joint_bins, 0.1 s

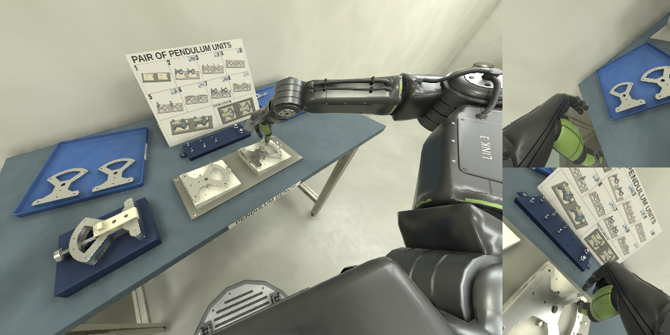R joints 113 52 -110 113 63 -64 49, 527 -221 52, 10 -22 -97, 96 27 4, 9, tips 15 30 125, 16 64 126, 6 44 74, -10 40 66, -22 39 59. L joints 109 86 -75 104 80 -91 30, 420 480 181, 1 0 -100, -96 -26 0, 80, tips 15 1 124, 24 -95 125, 7 -94 125, -10 -40 66, -22 -39 60. Torso joints 290. Base. Camera 96 -25 408, 64 -22 -74, -33 -94 0

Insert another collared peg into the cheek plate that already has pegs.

130 122 131 125 132 125 129 24 128 128 128 128 128 128 128 128 128 128 128 128 128 128 128 128 128 128 128 128 128 128 214 128 128 128 128 128 128 128 128 128 128 128 128 128 128 128 128 128 128 128
